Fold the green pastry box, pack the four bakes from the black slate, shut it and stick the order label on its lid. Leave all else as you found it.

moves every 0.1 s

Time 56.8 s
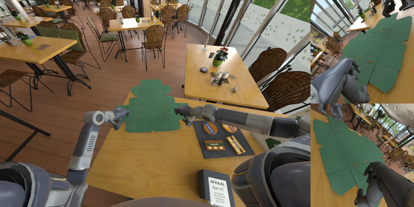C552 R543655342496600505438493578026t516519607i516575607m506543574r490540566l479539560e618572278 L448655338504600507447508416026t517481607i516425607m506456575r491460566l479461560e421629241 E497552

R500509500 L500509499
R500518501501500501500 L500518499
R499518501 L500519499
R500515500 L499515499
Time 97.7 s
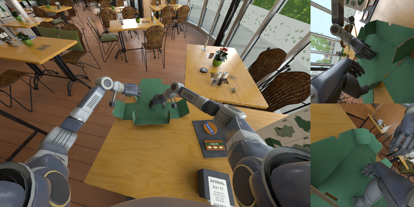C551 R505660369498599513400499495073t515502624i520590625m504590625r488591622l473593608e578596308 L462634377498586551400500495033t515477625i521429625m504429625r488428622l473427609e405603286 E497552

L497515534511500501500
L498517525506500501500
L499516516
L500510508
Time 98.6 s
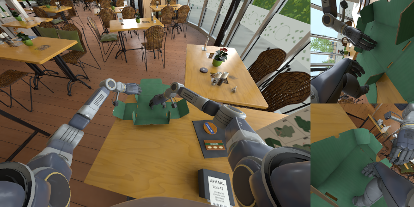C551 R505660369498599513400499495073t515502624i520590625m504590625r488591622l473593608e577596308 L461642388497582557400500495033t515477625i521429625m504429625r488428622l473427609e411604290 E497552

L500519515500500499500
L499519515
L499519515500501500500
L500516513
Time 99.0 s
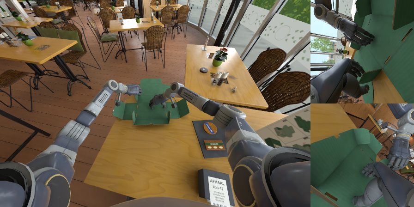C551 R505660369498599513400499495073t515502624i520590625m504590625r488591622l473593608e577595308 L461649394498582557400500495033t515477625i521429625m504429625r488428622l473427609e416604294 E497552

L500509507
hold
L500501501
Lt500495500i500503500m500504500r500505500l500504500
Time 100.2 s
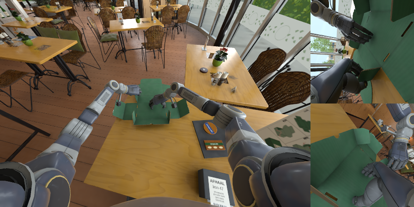C551 R505660369498599513400499495073t515502624i520590625m504590625r488591622l473593608e577595308 L461652396498582557400500496008t515464625i521440625m504442625r488444622l473440609e418603295 E497552

Lt500495500i500504500m500505500r500506499l500505500
Lt500495500i500505500m500505500l500505500
Lt500495500i500505500m500505500r500502500l500505500
Lt500499500i500505500m500500499
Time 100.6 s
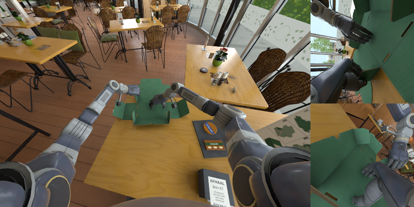C551 R505660369498599513400499495073t515502624i520590625m504590625r488591622l473593608e577595308 L461652396498582557400500496000t515461625i521445626m504447626r488449621l473446609e418603295 E497552

Lt500499499i500505500
Lt501490496i499503498m500503498r500503500l500503500
Lt502481493i499506496m500506498
Lt502476491i499509495m500507498
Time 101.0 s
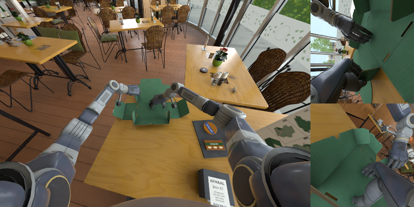C551 R505660369498599513400499495073t515502624i520590625m504590625r488591622l473593608e577595308 L461652396498582557400500496000t515459624i521445625m504447625r487451621l473449609e418603295 E497552

Lt502478492
Lt502480492m501508497
Li499511496
hold
L500500500500500500500
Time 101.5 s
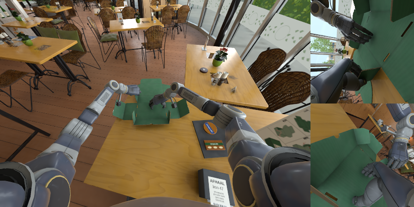C551 R505660369498599513400499495073t515502624i520590625m504590625r488591622l473593608e577595308 L461652396498582557400500496000t515459625i521445625m504446626r488452621l473450609e418603295 E497552

L501495495
L502490489
L503488482e484505487
L504489478e484506484
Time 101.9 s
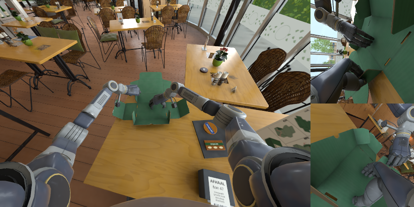C551 R505660368498599512400499495073t515502624i520590625m504590625r488591622l473593608e578595308 L462647390498581558400500496000t515459625i520446625m504446626r488452621l473450609e413605291 E497552

L504492476i500509496m500509495e487508482
L504496474e490509481
L503501473e492511480
L502506472e494512479
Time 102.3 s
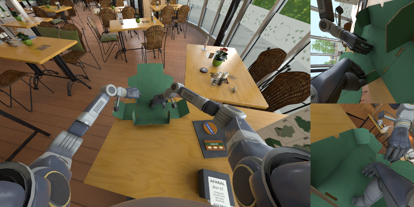C551 R505660369498599513400499495073t515502624i520590625m504590625r488591622l473593608e577595308 L463644381498580560400501496000t515459625i521446625m503446626r487452621l473450609e409609283 E497552

L502513472e496514479
L502519474e499514479
L501524478t502479491m502507497e501513481
R502520498 L500527483e502511485
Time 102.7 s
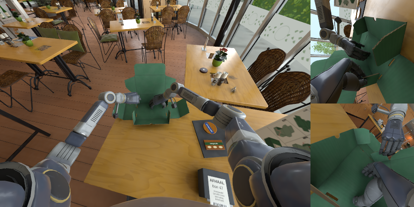C551 R505660369498599513400499495073t514503624i519591625m504590625r488591622l473593608e577596309 L464645373498579562400501496000t516460625i521447624m503447625r487454618l473450609e407614275 E497552

L499525491
hold
hold
hold
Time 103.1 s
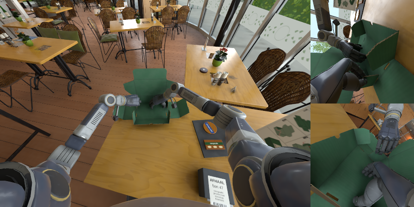C551 R505660369498599513400499495073t513503624i519591625m504590625r488591622l473593608e577596309 L464647369498580560400501496000t517459624i521446625m504447625r489460616l473450609e407616273 E497552

Lt502474488i499512495m500508496
Lt504461478i498519491m500512494
Lt505458473i498522489m501514493
L497516505t505458473
hold
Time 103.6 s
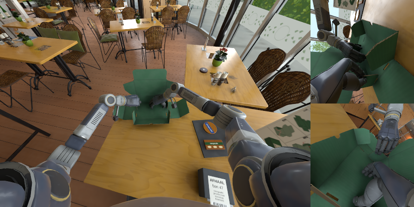C551 R505660369498599513400499495073t513503624i519591625m504590625r488591622l473593608e577596309 L464648369499580560400501496000t517457624i521445625m506446626r489460616l473450609e407616273 E497552

L498514506
hold
hold
R502518499
R501509500
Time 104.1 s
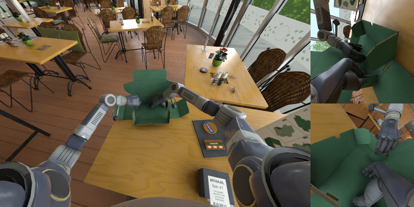C551 R505660369498599513400499495073t513503624i518591625m504590625r488591622l473593608e577596309 L464648369499581559400501496000t517456624i521445625m507446626r489460616l473450609e408616273 E497552

R501498500498500499500
R500484500 L496514506
R500470499500502500500t501499500i501499500m500501500
R502460493501509500500e522483498
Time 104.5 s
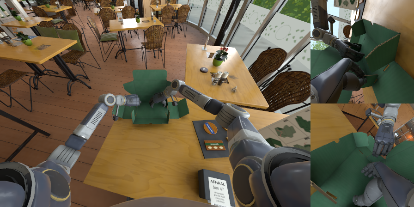C551 R505653367499599512400500497072t515504624i521591625m504590625r488591622l473593608e580593307 L464648368499580559400501496000t517456624i521445625m507446626r489460617l473450609e407616271 E497552

R504456487500515500500e529480494 L498514500
R504459480499518500500e530482491
R502467473499520500500e527488488
R499480466498525502500e521506481
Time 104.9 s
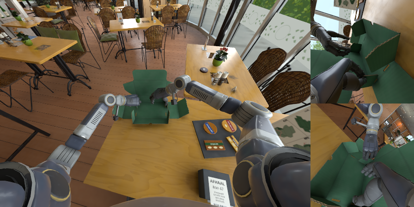C551 R507635359503599512403500523073t515503624i521591625m504591625r488591622l473593608e593586304 L464648369499580560400501496000t517456624i521445625m507446626r489460617l473450609e407616271 E497552

R496490461498530503500e511528475
R494496456498533504500e503536474
R493498452498535504500
R492499449497535504500
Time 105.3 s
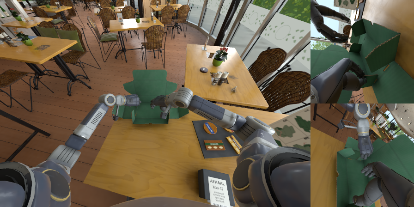C551 R505632339502600508425496566073t515503624i521591625m504591625r488591622l473593608e596599293 L464648369499580560400501496000t517456624i521445625m507446626r489460617l473450609e407616271 E497552

R492500449497536504500
R489504454498534504500
R485510460499530503500
R477523468499525501500e455525500
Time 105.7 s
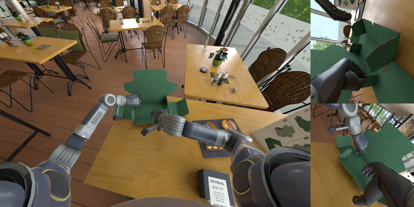C551 R500633319497600506468493595073t515503624i521591625m504591625r488591622l473593608e583614288 L464648369499580560400501496000t517456624i521445625m507446626r489460617l473450609e407616272 E497552

R468535475500520500500e452521499
R468538482501516499500e457518495
R473535488501513499500
R483529498501507500500
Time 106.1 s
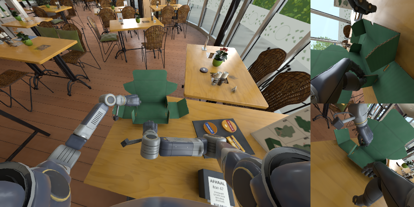C551 R488648311499600508494492599073t515503624i521591625m504591625r488591622l473593608e564622286 L464648369499580560400501496000t517456624i521445625m507446626r489460617l473450609e408616272 E497552

R493523506501502500500
R499514507
hold
R500501501
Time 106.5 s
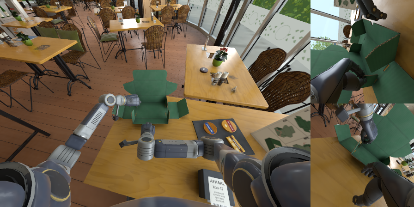C551 R486654313499600509496491600073t515503624i521591625m504591625r488591622l473593608e564623285 L464648369499580560400501496000t516456624i521445625m507445626r489460617l473450609e408616271 E497552

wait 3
R499501501
R499501502
hold
hold
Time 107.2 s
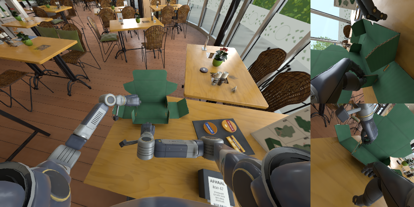C551 R485655313499600509496491600073t515503624i521591625m504591625r488591622l473593608e564623285 L464648369499580560400501496000t516456624i521445625m507445626r489460617l473450609e408616272 E497552

R497497508499501500500
R495492516499502500500
R494489521500502500500
R495489525500502500500m501505500e493491516
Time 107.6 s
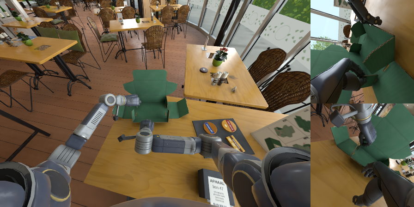C551 R484652317500600509498491600070t515503624i521591625m503585625r488591622l473593608e561621288 L464648369499580560400501496000t516456624i521445625m507445626r489460617l473450609e408616272 E497552

R497491527m502509500e496490516
R499493528m502509500e499491513
R500494524m501508500
R500495520
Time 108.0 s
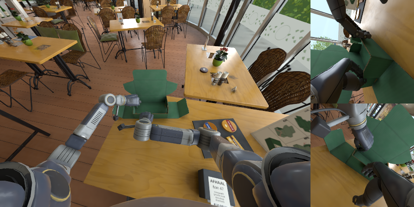C551 R483647328500600508500492600072t515503624i521591625m504590625r488591622l473593608e560618294 L464648369499580560400501496000t516456624i521445625m507445626r489460617l473450609e408616272 E497552

R500496513
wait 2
R500500503
Rm500505499
R500500503
Rm500507499
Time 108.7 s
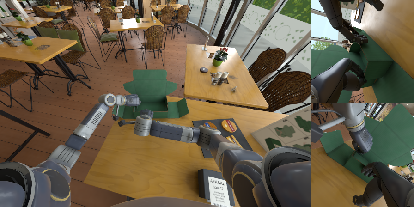C551 R483646332500600508499492600072t515503624i521591625m504589625r488591622l473593608e560617295 L464648369499580560400501496000t516456624i521445625m507445626r489460617l473450609e408616272 E497552

hold
Rm500508500
Rm500508500 L499515499t505462476i499522489m498514492
L499519499t503469483i499518492m498512494
Rm500508499 L500524499497500501500t502475488i500514494m499510495
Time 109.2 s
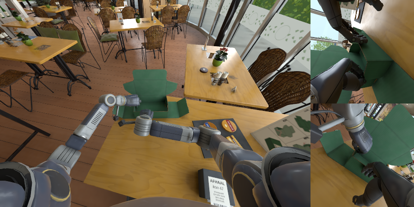C551 R483646332500600508499492600073t515503624i521591625m504590625r488591622l473593608e560617295 L464648369499580560400502496000t515456623i521445625m503445626r489461616l473450609e408616272 E497552

L500529499t502479491i500512495m501509496
L500534499t502482493i499511496m501508497
L501538500t503485494i499510496
L501541500t503486495i499510497m502508497
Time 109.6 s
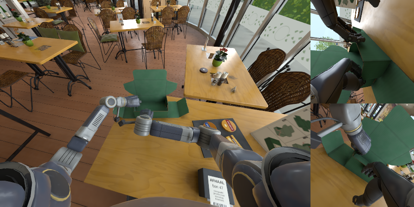C551 R483646333500600509499491600074t515503624i521591625m504594625r488591622l473593608e560617296 L464650371499578563400503495000t513456623i521443626m503444627r491465613l473450609e409618271 E497552

Rm501503500 L502542499t503488495i499509497
L500503504499500500500m501508497
Rm500501500
R500501503m500501500 L501504505
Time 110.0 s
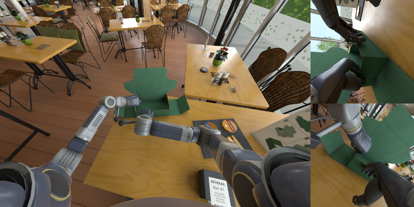C552 R483646332500600508500492600074t515503624i521591625m504594625r488591622l473593608e560616293 L464649370500577564400504495000t514456623i521442626m504443628r490464615l473450609e410618267 E497552

hold
Rm500500501
Lt502490496r498490506
Rm500500501 Li500510497
Rt500503500i500498500m501501500r500499500l500499500 Lt502491497i500509497
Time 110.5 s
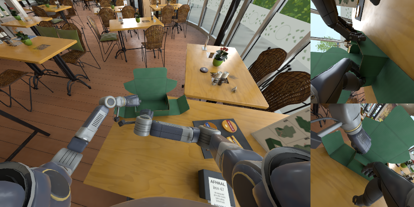C552 R483646331500600508499492600073t515503624i521591625m504592626r488591622l473593608e560617294 L464649370499577564400504494000t514455623i521442626m504442628r490463615l473450609e410618268 E497552

R503496495t500511500i500490500m500492499r500491500l500491501
R508487487t500514500i500487500m500489499r500488500l500488501 Lt501491497
R517481487499495499500t500512500i500487500m500488499r500488500l500486501 Lr498491505
R528481493499487496500t500510500i500489500m500488500r500488500l500494500 Lt501492497
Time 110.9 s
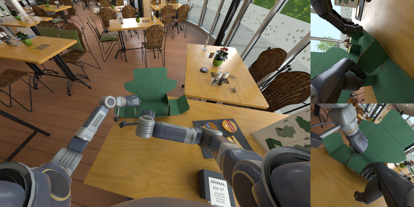C552 R487641328500600508496492600048t515516624i521578625m504581625r488580622l473580609e563617293 L464649370499577564400504494000t514456623i522442626m504442628r490463615l473450609e410618268 E497552

R539483502498480494500t500502500i500495500m500494500r500495500l500495500e545491494
R547484509498475493500t500502500i500496500m500495500r500495500l500496500e557484491
R548485514498472493500t500502500m500497500r500498500e558479489
R544487519498472493500t500503500e551474491
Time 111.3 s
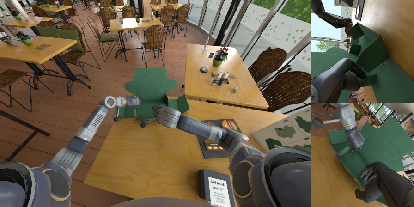C552 R506634331507599507460496592037t515520624i521571625m504572625r488572622l473574609e585611289 L464649370499577564400504494000t513456624i522442626m504443628r490463615l473450609e410618268 E497552

R535490523501471493500t500504500i500498500e542473492
R524493525506469494500t500501500i500500501
R516497528509468494500t500505500i500497500m500498500
R512500532510468495500t500499500i500501500m500500501
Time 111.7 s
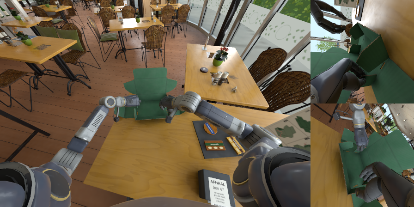C552 R518631343512597519423497564032t515524624i521570626m504571625r488572622l473574609e601600286 L464649370499577564400504494000t513456624i522442626m504443628r490463615l473450609e410618268 E497552

R510500535511467496500t500499500m500501500 Lt501492497i499508497m500509496r498492505
R509500537511467496500m500501500
R509502536511468495500
R508503532511467495500
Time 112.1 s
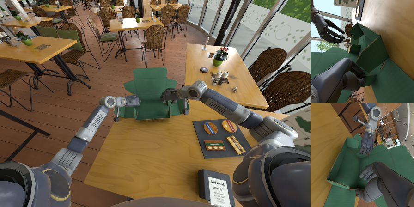C552 R522631358506593536403496524034t515523624i521571625m504571625r488572622l473573609e605590289 L464649370499577564400504494000t513456624i521442626m504443628r490463615l473450609e410618268 E497552

R506509527509474497500
R503518524505486499500
R501523517
R500523510e490507505 Lt500492497r498493504
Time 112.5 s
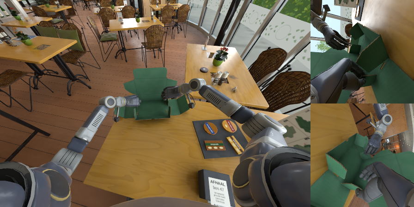C552 R524638371496589546400499493034t515523624i521571625m504571625r488572622l473573609e600592293 L464649370499577564400504494000t513456624i521442626m504443628r490464615l473450609e410618268 E497552

R499516505
hold
hold
hold
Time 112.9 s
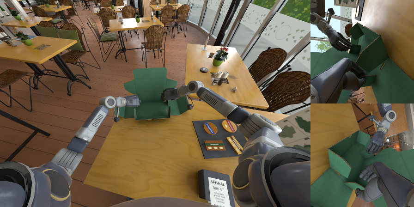C552 R523642372496589546400499493034t515523624i521571625m504571625r488572622l473573609e599593293 L464650370499577564400504494000t513456623i521442626m504443628r490464614l473450609e410618268 E497552

hold
hold
R500499498
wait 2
R500501500
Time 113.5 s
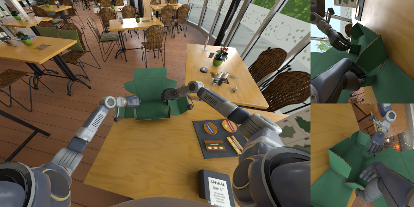C552 R524642372496589546400499493034t515523624i521571625m504571625r488572622l473573609e599593293 L464650370499577564400504494000t513456623i521442626m504443628r490464614l473450609e410618268 E497552

R499507502
R499513505500499500500
R499518507501499499500
R499520507
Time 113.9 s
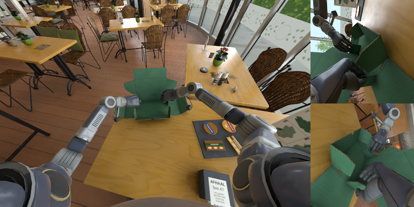C552 R523647375496588547400500492034t515523624i521571625m504571625r488572622l473573609e597596294 L464650370499577564400504494000t513456623i521442626m504443628r490464614l473450609e410618268 E497552

R499518506
R499514506
R499508503
hold
